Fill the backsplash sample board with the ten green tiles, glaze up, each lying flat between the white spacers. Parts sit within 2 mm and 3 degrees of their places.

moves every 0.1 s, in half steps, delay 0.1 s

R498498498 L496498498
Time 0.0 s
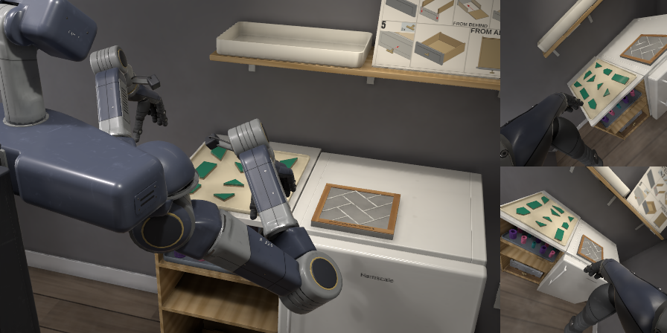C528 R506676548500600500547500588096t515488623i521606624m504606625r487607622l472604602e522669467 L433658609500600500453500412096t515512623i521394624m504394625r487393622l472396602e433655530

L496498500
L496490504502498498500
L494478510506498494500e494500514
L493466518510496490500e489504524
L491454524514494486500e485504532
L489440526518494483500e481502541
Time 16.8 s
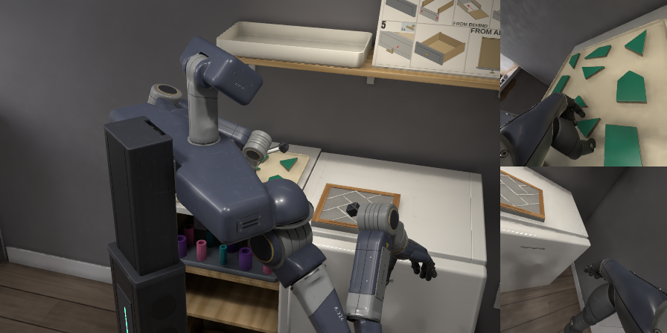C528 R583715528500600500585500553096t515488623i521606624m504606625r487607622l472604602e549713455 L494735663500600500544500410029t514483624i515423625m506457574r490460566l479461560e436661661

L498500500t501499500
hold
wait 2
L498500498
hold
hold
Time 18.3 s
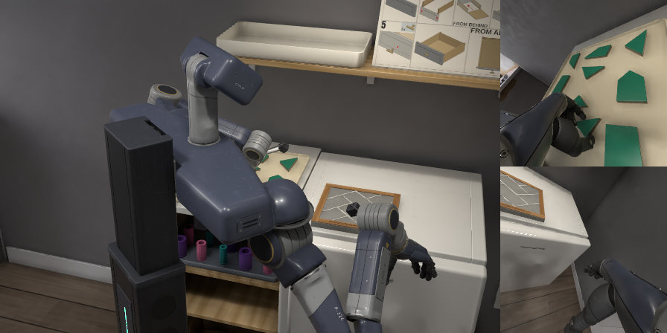C528 R583715528500600500585500553096t515488623i521606624m504606625r487607622l472604602e549713455 L494734663500600500544500410019t515477624i515429625m506457574r490460566l479461560e435661661

Lt500496500i500505500
Lt499500500i500501500
Lt500496499i501504499m500500499r500500499
Lt500491498i501509498m500500497r500500497l500500497
Lt501490497i501510497l501500497
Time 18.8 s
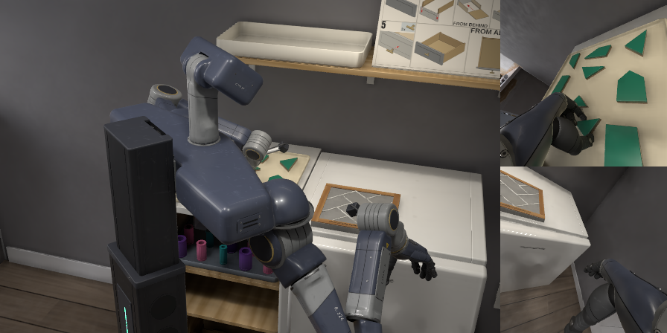C528 R583715528500600500585500553096t515488623i521606624m504606625r487607622l472604602e549713455 L494734663500600500544500410015t515474624i515433625m506457574r490460566l479461559e435661661

L500498498t501490498i501510498m500500497r500500497
L500492498t501490498m500500497r500500497l501499498
L498484500m500500497l501500498
L500474500500502500500m500500497r500500497l500500498
L506464498500504500500m500500497r500500497l500500498
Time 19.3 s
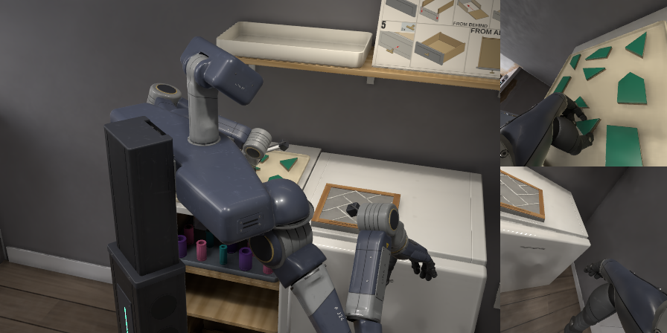C528 R583715528500600500585500553096t515488623i521606624m504606625r487607622l472604602e549713455 L494732663500600500544500410013t515473624i515434626m506456569r490460561l479460555e435660661

L524462495500506500500e518474503
L546466495500508500500i501510497m500500497r500499498l500499498e544468507
L568474494500510500500e566480510
L584484492500510500500e582496512
L594494491500510500500m500499498r500499499l500499499e596496507
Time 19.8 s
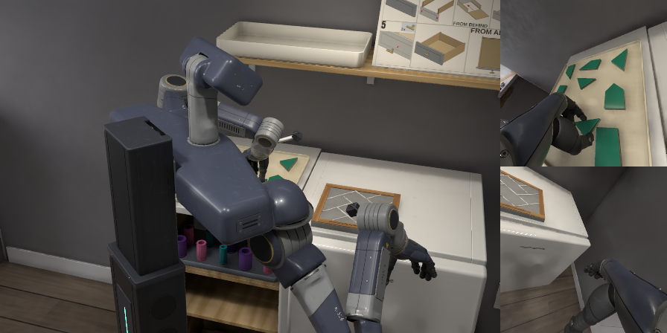C528 R583715528500600500585500553096t515488623i521606624m504606625r487607622l472604602e550714455 L506724662500600500537500407013t515473624i515434625m507456564r490460558l478459552e443654662

L600498491500510500500e600496501
L604498491500508498500t502488497i502511497m500499499r500499499l500499499e598502495
L604498489500508498500r500499499e596510489
L602498489500510500500e588512485
L602498491500510500500t501489497r499499499e583510480
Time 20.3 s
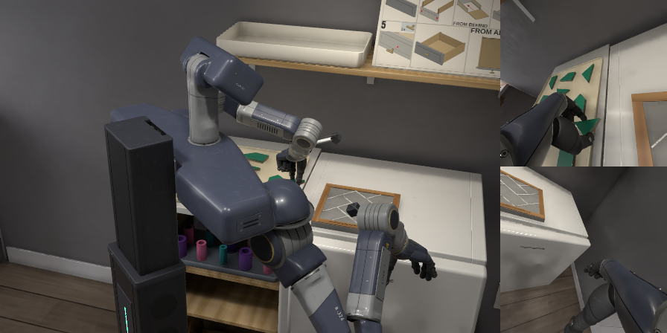C528 R583715528500600500585500553096t515488623i521606624m504606625r487607622l472604602e549713455 L535723660500600500529500404014t516473624i516434625m507455563r490458557l478458551e470655662

L602500491500510498500e583514474
L602500491500510498500e581512468
L602498491502510498500e579512462
L602498491502510498500e583516454
L600500493500508498500e579516448
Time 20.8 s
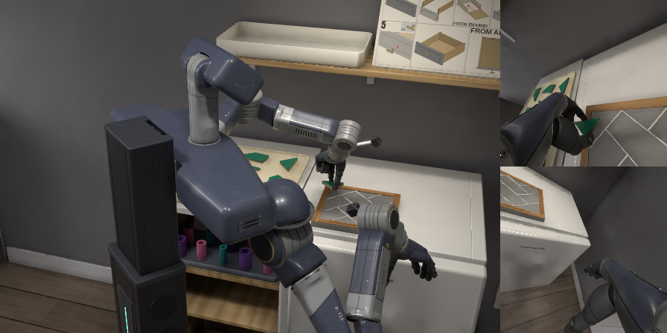C528 R583715527500600500585500553096t515488623i521606624m504606625r487607622l472604602e549713455 L564723657500600500520500402014t516473624i516434625m507455563r490458556l478458551e494658653

L596500493500508498500
L580504494502510498500
L564510494502510498500
L540514499500510498500
L520514499500510498500
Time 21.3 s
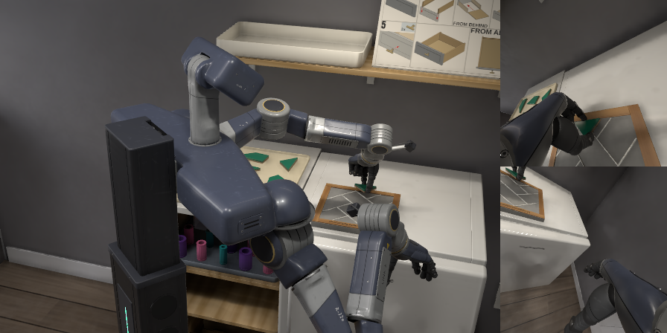C528 R583715527500600500585500553096t515488623i521606624m504606625r487607622l472604602e550714455 L587725655499600500511500401014t516473624i516434625m507455563r490458556l478458551e512663638

L508510502
hold
hold
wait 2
L496498500
L494496502
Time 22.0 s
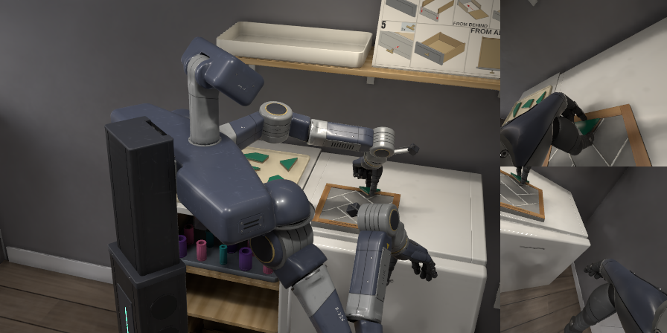C528 R583715527500600500585500553096t515488623i521606624m504606625r487607622l472604602e549714455 L590727655500600500508500400014t516473624i516434625m507455563r490458556l478458551e514665637

hold
hold
hold
L498506500500502500500
L496514502
L496514502
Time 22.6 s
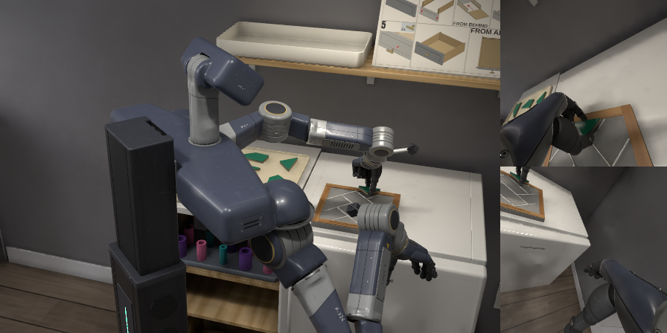C528 R583715527500600500585500553096t515488623i521606624m504606625r487607622l472604602e549714455 L589727655500600500507500400014t516473624i516434625m507455563r490458556l478458551e513665637

L498510502
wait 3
Lt501491498i501508498
Lt500497499i500503499
Lt500501500i500499500
Lt500502500i500498500
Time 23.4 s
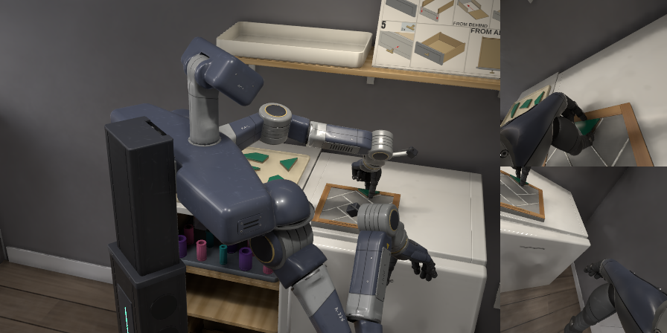C528 R583715527500600500585500553096t515488623i521606624m504606625r487607622l472604602e549714455 L589730656500600500507500400014t516474624i516434625m507455563r490458556l478458551e513666637

Lt500503500i500496500
Li500497500
hold
Li500497501
L496498500
L496490500i500496501
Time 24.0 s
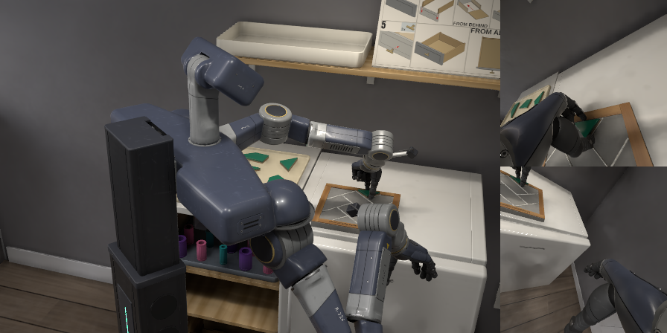C528 R583715527500600500585500553096t515488623i521606624m504606625r487607622l472604602e550714455 L589730656500600500507500400019t515477624i516432625m507455563r490458556l478458551e513666637

L494480502500498500500t500504500i500493500m500500502r500501501l500501501
L482468511500492500500t500512500i500487500m500501506r501503503l500500503
L465462521500482500500m500502507r500501506l500501504
L441470538500478500500m500501507r500501505l501502506
L421484552500478500500m500500505
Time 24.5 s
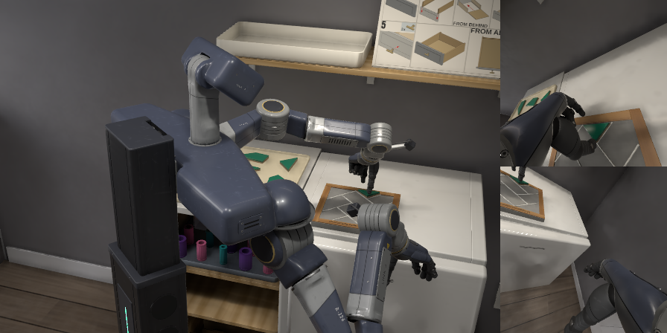C528 R583715527500600500585500553096t515488623i521606624m504606625r487607622l472604602e550714455 L586724658500600500514500401034t515487624i516419626m507456568r490460559l478459554e511663639

L412492561500476500500m500500504r500500502l500500502e441488550
L408498561500476500500r500500502l500500502e441488546
L408498559500476500500r500500502e439492542
L408498559500476500500i499500500r500500502e435496538
L408498561500476500500r500500502e439496532
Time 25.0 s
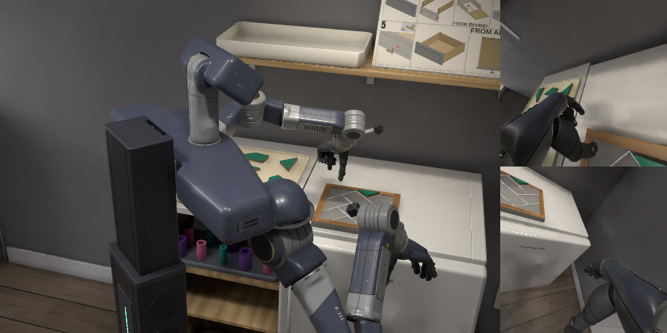C528 R583715528500600500585500553096t515488623i521606624m504606625r487607622l472604602e549714455 L562722674500600500536500407038t516490624i516417625m507457574r490460564l478460559e494660653

L408500561498476502500
L410500559498476502500
L410498559500478500500
L408498559500478500500e436494516
L408500559500476500500e444492512
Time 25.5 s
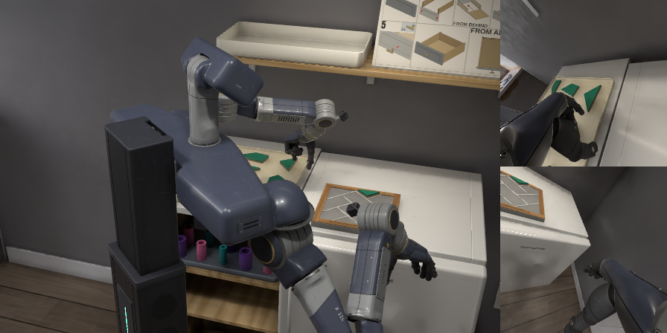C528 R583715528500600500585500553096t515488623i521606624m504606625r487607622l472604602e550714455 L537722691500600500556500417038t516490624i515417625m507457574r490460566l478460559e475660661

L410498559500476500500
L410498559500476502500
L410500559500476502500
L410500559502476500500e454498501
L410498559502476500500e460494499
